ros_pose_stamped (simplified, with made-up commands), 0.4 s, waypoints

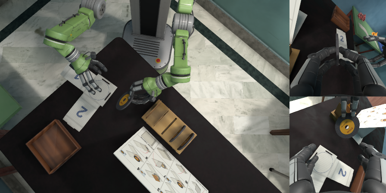R 593 -128 1030, 35 61 -71, 86 8 50, 112, tips 18 -64 147, 18 64 147, -18 64 147, -18 -64 147. L 636 36 1020, 39 -72 -57, -40 -69 60, 1, tips 18 8 146, 18 -10 146, -18 -9 146, -18 9 146. Base. Camera 810 119 1951, -19 -3 -98, -18 98 1
right_pose: {position: {x: 0.5930, y: -0.1279, z: 1.0304}, orientation: {x: -0.563, y: -0.733, z: -0.377, w: 0.051}}
right_gripper: {position: 0.1123}
right_thumb: {thumb_x: 0.0184, thumb_y: -0.0642, thumb_z: 0.1466}
right_index: {index_x: 0.0184, index_y: 0.0641, index_z: 0.1469}
right_middle: {middle_x: -0.0184, middle_y: 0.0641, middle_z: 0.1469}
right_ring: {ring_x: -0.0184, ring_y: -0.0642, ring_z: 0.1468}
left_pose: {position: {x: 0.6362, y: 0.0363, z: 1.0201}, orientation: {x: 0.878, y: -0.113, z: 0.272, w: 0.378}}
left_gripper: {position: 0.0014}
left_thumb: {thumb_x: 0.0184, thumb_y: 0.0076, thumb_z: 0.1461}
left_index: {index_x: 0.0184, index_y: -0.0098, index_z: 0.1462}
left_middle: {middle_x: -0.0184, middle_y: -0.0088, middle_z: 0.1459}
left_ring: {ring_x: -0.0184, ring_y: 0.0086, ring_z: 0.1459}
base: {forward: 0.0000, left: 0.0000, turn_left: 0.000}

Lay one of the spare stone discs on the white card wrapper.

right_pose: {position: {x: 0.6079, y: -0.1036, z: 1.0280}, orientation: {x: -0.563, y: -0.733, z: -0.379, w: 0.050}}
right_gripper: {position: 0.1126}
right_thumb: {thumb_x: 0.0184, thumb_y: -0.0643, thumb_z: 0.1466}
right_index: {index_x: 0.0184, index_y: 0.0644, index_z: 0.1469}
right_middle: {middle_x: -0.0184, middle_y: 0.0644, middle_z: 0.1469}
right_ring: {ring_x: -0.0184, ring_y: -0.0644, ring_z: 0.1469}
left_pose: {position: {x: 0.6191, y: -0.0236, z: 1.0046}, orientation: {x: 0.865, y: -0.082, z: 0.251, w: 0.428}}
left_gripper: {position: 0.0000}
left_thumb: {thumb_x: 0.0184, thumb_y: -0.0034, thumb_z: 0.1406}
left_index: {index_x: 0.0184, index_y: 0.0066, index_z: 0.1386}
left_middle: {middle_x: -0.0184, middle_y: 0.0062, middle_z: 0.1386}
left_ring: {ring_x: -0.0184, ring_y: -0.0062, ring_z: 0.1391}
base: {forward: 0.0000, left: -0.0001, turn_left: 0.000}
